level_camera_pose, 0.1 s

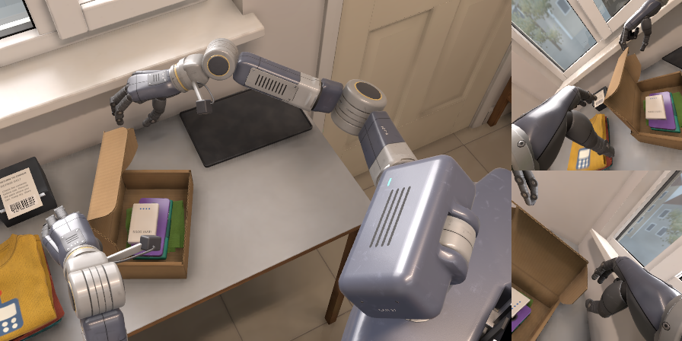R -260 925 758, -44 90 -6, -89 -44 -11, 40, tips 15 20 125, 24 74 126, 6 75 125, -10 40 66, -21 39 60. L -307 906 456, -17 95 26, 52 32 -79, 96, tips 15 10 124, 21 -103 125, 4 -104 125, -13 -105 122, -28 -102 103. Base. Camera 1142, 0 83 56, 100 0 0
R435731440456590494411456489040t500500500i500500500m500500500r500500500l500500500 L423727364483595526552532421096t500500500i500500500m500500500r500500500l500500500 B500500500

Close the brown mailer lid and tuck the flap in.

R429734440466594494407466485040 L423728369477592531555539426096i500498500l499500500
